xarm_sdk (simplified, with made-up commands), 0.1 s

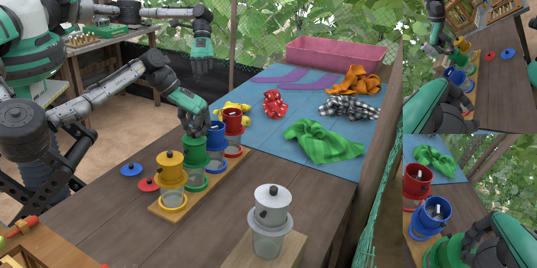R 526 -131 191, 0 -3 -100, 100 -1 0, 7, tips 15 35 124, 24 56 125, 7 58 125, -10 43 56, -22 42 51. L 507 196 221, 0 0 -100, 0 100 0, 5, tips 15 -32 124, 15 -61 125, 6 -44 74, -10 -40 66, -21 -39 60. Base. Camera 610 -924 649, -7 86 -51, 100 7 -1
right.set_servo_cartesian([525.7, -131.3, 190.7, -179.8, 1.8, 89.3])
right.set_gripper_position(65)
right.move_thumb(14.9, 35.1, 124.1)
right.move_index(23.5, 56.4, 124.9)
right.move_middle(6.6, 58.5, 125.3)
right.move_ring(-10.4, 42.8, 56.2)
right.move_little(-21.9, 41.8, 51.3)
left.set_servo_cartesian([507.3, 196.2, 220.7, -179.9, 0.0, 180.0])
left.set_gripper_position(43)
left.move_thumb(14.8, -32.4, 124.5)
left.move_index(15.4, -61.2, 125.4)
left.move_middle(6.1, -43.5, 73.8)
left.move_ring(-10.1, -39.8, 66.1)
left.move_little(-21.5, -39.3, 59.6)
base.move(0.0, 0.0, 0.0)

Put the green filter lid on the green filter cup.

right.set_servo_cartesian([525.9, -131.3, 187.3, -179.8, 1.8, 89.4])
right.set_gripper_position(0)
right.move_thumb(14.9, 38.1, 123.1)
right.move_index(23.5, 55.4, 124.9)
right.move_middle(6.6, 56.5, 124.3)
right.move_ring(-10.7, 43.1, 56.0)
right.move_little(-21.5, 41.8, 51.3)
left.set_gripper_position(45)
left.move_thumb(15.0, -32.5, 124.5)
left.move_index(15.1, -61.9, 125.3)
left.move_middle(6.1, -43.5, 74.0)
left.move_ring(-10.1, -39.7, 66.1)
left.move_little(-21.1, -39.1, 59.7)
base.move(0.1, 0.2, 0.0)
